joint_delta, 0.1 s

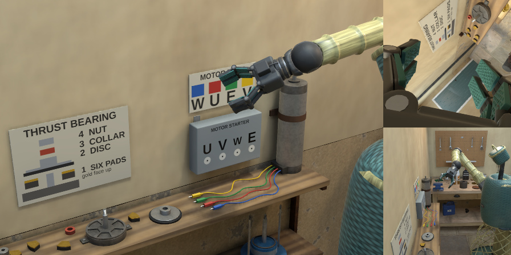R joints 146 42 68 130 79 32 26, 591 62 430, 60 66 -44, -78 36 -52, 87. Torso joints 605. Camera -548 1231 1014, 68 -62 -39, -67 -74 0

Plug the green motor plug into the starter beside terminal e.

R454514492517340479537495
